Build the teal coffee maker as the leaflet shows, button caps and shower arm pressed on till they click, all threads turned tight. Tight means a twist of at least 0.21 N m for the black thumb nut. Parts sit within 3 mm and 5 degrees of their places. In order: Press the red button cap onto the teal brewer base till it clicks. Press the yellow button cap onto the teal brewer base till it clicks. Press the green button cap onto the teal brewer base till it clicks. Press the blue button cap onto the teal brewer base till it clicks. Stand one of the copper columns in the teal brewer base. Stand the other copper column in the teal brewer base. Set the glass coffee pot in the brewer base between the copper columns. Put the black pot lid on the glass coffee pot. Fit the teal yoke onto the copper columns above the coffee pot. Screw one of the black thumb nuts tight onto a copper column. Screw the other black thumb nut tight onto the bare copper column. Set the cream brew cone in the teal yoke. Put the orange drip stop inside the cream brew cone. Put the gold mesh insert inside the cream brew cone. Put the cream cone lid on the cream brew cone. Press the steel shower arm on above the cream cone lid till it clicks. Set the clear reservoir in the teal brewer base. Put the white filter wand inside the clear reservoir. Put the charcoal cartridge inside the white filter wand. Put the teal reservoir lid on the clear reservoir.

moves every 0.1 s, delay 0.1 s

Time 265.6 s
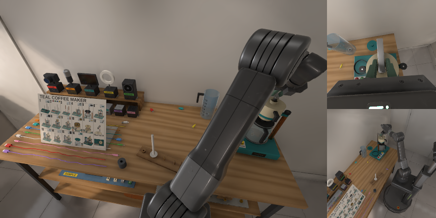C541 R637613410512585551597500477028e556534329

R499493502499500500500
R501484508497500501500
R504482519493500502500
R507489529489500502500
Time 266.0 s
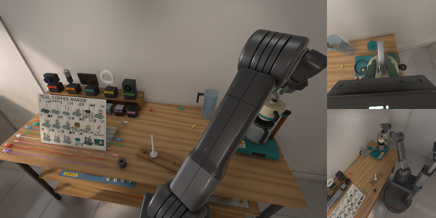C541 R637609411512586549597500477028e557535331

R507496531489500502500
R506498526491500502500
R503498515494500502500
R500499505
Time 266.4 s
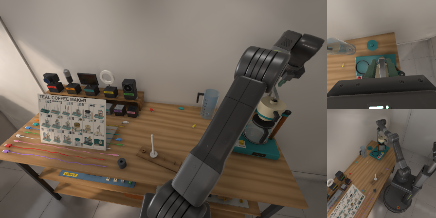C541 R641607424508593535597500477028e563549344

hold
hold
R499499499500500500472
hold
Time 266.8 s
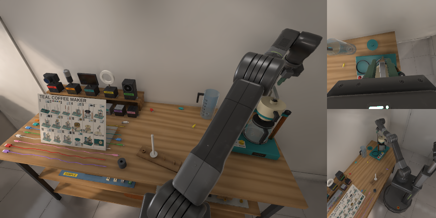C541 R641606425508594533597500477028e564552347

hold
hold
hold
hold
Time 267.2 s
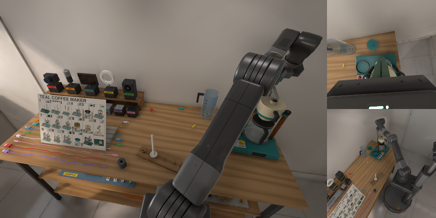C541 R641607425507594533597500477000e564553347

R498500499
R498504499
R499506499
R499506499
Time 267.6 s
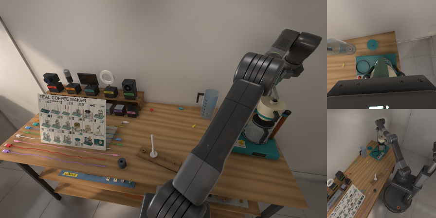C541 R641608425507594533597500477000e564553347

R499505500
R499507500
R499509500
R499511500
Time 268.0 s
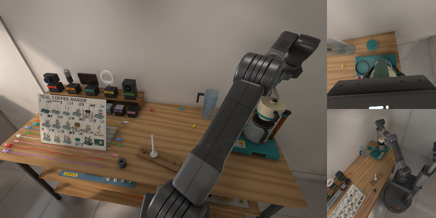C541 R641609426508594533597500477000e564553347

R499512500
hold
hold
R499501499
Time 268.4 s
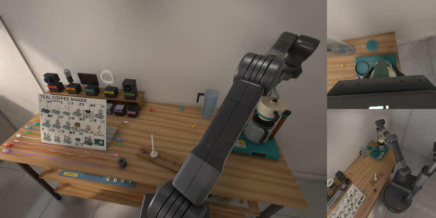C541 R642609426508594534597500477000e565553348

R496491500499501501536
R486485506499506502500
R473484511498512504500
R467494514498515506500
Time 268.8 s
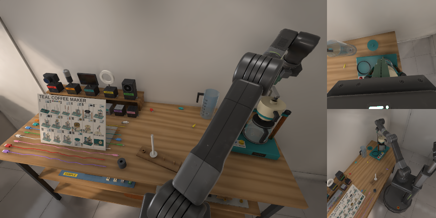C541 R639606427507594532596501473011e563552348

R466504515498517506500
R467509515497517506500
R466512515497517506500
R466515515497517505500
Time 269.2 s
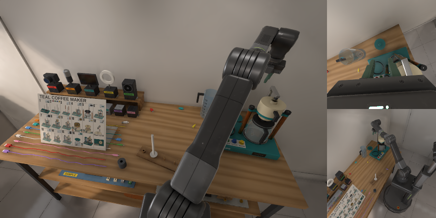C541 R625607434506596527586508450036e556551352

R465515515497517505500
R466514515498517505500
R466514515498517505500
R466514515497517504500
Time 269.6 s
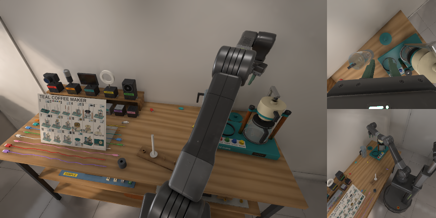C541 R610614441505598521569512429036e549551356

R466515515497517504500
R466515515497517504500
R466515515497517504500
R466514516497517503500
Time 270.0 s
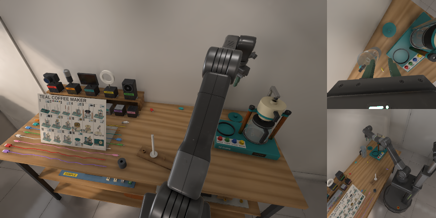C541 R593622448503599514544511411036e541554363

R466514515497518503500
R466515515497518503500
R467515515497517503500
R467515515496517502500
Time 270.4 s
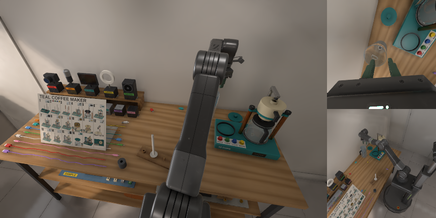C541 R578629456502600508518508402036e534560369

R467514515497518502500
R467514515497517502500
R469514513497516501500
R475511511497513501500
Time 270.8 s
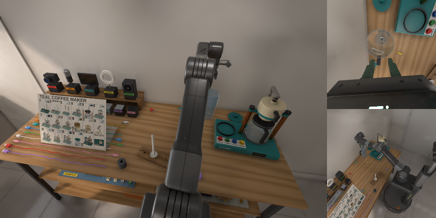C541 R566634461501600503495503400036e529566374

R482507507498509501500
R491504503499505501500
R497500500
hold
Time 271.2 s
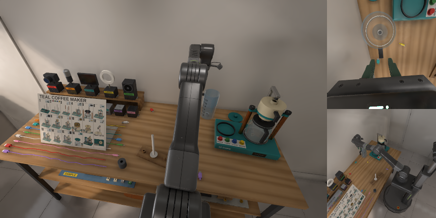C541 R558638465500600499480499402036e526573378

hold
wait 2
R501499498
hold
hold
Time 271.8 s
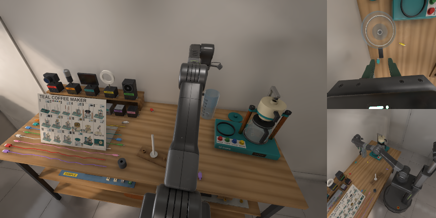C541 R558638465500600499480499402036e526573378

hold
R499518500501500500500
R498535501
R499541500
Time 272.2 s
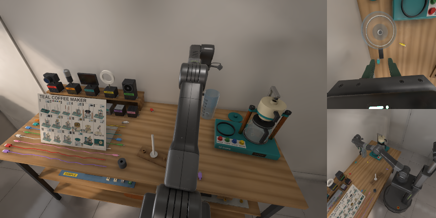C541 R558641465500600500480500402036e526573379

R499537499
R500534498
R500528499
R500516499
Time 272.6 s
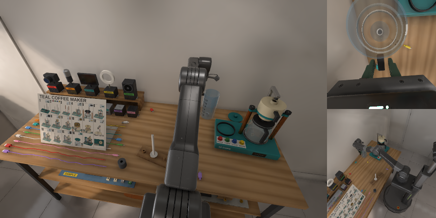C541 R558659465500600500480500402036e526578381

hold
hold
R499499499500500499464
hold
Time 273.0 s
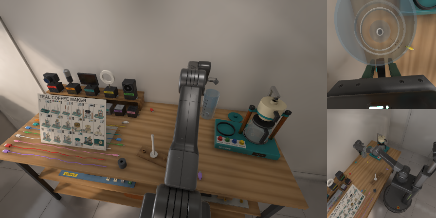C541 R558663465500600500480500402036e526580381

hold
hold
hold
hold
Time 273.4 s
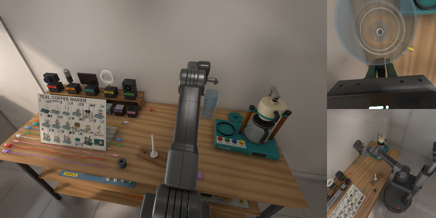C541 R558663466500600500480500402016e526580381

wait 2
R500495499
R500489498
R503476491501496500500
R507466484500490500500
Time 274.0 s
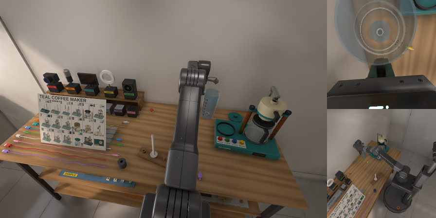C541 R558661465500600500480500402016e526579381

R511465477500486499500
R512473472500483499500
R513480471500482500500
R513487471499482500500
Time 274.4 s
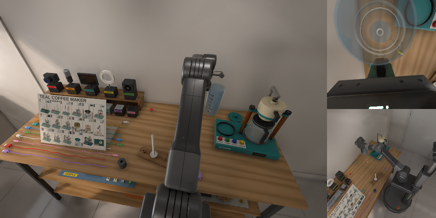C541 R562649456500600501500501400016e528564373

R513492471499483499500
R512494472500483499500
R512495471500482499500
R513496471500482499500
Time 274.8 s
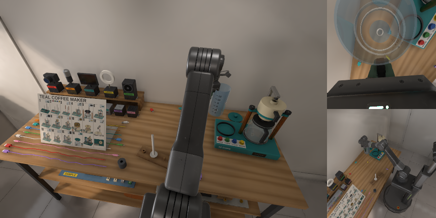C541 R568645444499600501527501404016e531553365

R513496471500482499500
R513497471500482499500
R512497471499482499500
R513498471499483499500
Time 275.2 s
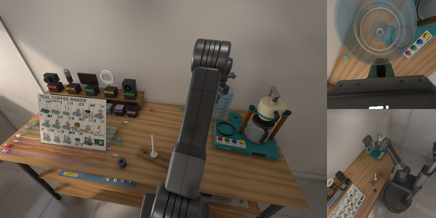C541 R574644432500600501553501415016e533546358

R513498472500483500500
R512498472500482500500
R512498471500482499500
R513498471501482499500
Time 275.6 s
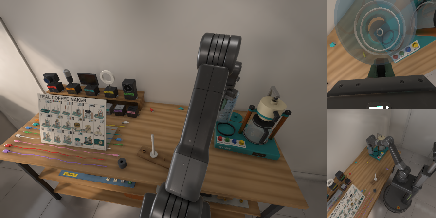C541 R580644420499600500574501433016e536540351

R512498471500482499500
R512498472500483499500
R512498472500483500500
R512498473500484500500
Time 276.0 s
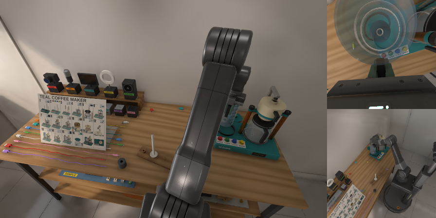C541 R586644407500600500590500456016e538536345

R509498479500487499500
R506498485501491499500
R502499492501495499500
R500499497
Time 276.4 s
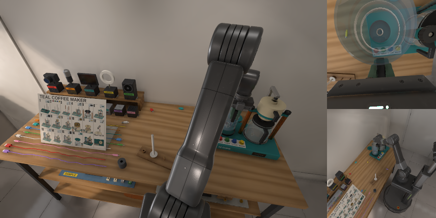C541 R591643398500600500597500475016e540533340

hold
hold
hold
hold
R499505499500500500500
